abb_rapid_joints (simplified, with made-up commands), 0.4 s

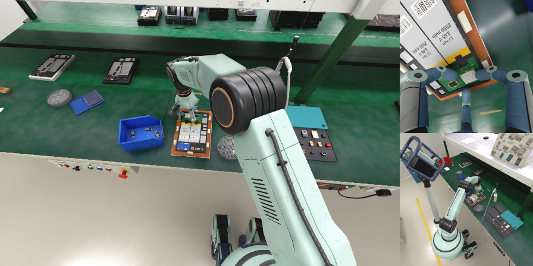R joints -31 47 65 -11 62 6, 524 306 24, 0 -8 -100, 87 50 -4, 38, tips 0 -27 132, 23 13 132, -23 14 133. Torso joints 160. Base. Head 5 58. Camera 50 216 636, 53 5 -85, 9 -100 0
MoveAbsJ [-30.9,47.0,64.6,-11.2,61.5,6.3], v10, fine, tool0;
g_MoveTo 37.6;
Set_thumb [0.0,-26.7,132.2];
Set_index [23.0,13.5,132.5];
Set_middle [-23.2,13.7,132.5];
Set_torso [160.2];
Set_base [0.0,0.0,0.0];
Set_head [4.9,58.0];

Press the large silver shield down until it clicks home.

MoveAbsJ [-30.8,46.5,64.7,-10.7,61.5,5.9], v10, fine, tool0;
g_MoveTo 37.9;
Set_thumb [0.0,-27.2,132.6];
Set_index [23.3,13.6,132.6];
Set_middle [-23.3,13.8,132.5];
Set_base [0.0,0.1,0.0];
